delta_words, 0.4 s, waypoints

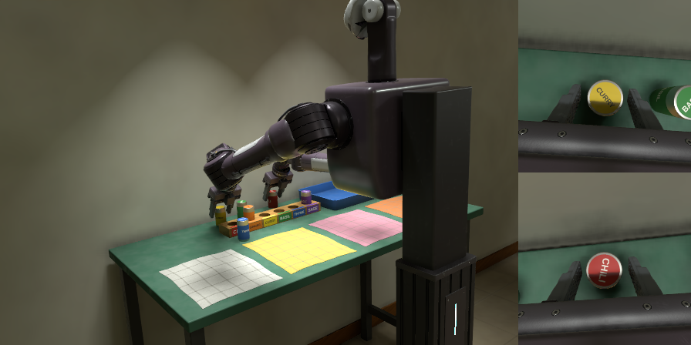R 20 537 1850, -27 87 41, 83 0 55, 61. L -178 536 1675, -28 87 42, 83 0 55, 61. Base. Camera 1412, -1 23 97, 100 6 0

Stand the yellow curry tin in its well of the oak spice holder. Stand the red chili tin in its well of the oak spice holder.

R away 1 close 5 L right 0 tipaway 0 close 5 B500500500
